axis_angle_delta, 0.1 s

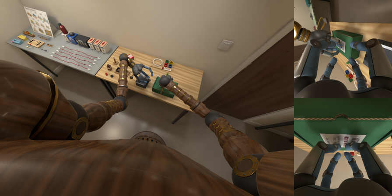R 724 -16 106, 59 -8 -81, 65 63 42, 26, tips 0 -22 178, 24 0 179, 0 24 178, -24 0 178. L 672 162 173, -11 -82 -57, -64 49 -59, 69, tips 0 44 179, 44 0 179, 0 -44 179, -44 0 179. Base. Camera 98 19 943, 42 12 -90, 27 -96 0

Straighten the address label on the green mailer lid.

right position: -0.1 -0.1 -0.6; rotation: 0.89 -0.09 0.45 0.4; gripper: 2.9; thumb: 0.0 -0.2 0.1; index: 0.1 -0.1 0.0; middle: 0.0 0.1 0.0; ring: 0.0 0.0 0.0
left position: -0.1 -0.1 0.0; rotation: 1.00 -0.04 -0.07 0.1; gripper: 7.0; thumb: 0.0 0.0 0.0; index: 0.1 0.0 0.0; middle: 0.0 -0.1 0.0; ring: -0.1 0.0 0.0
base: 0.0 0.0 0.0
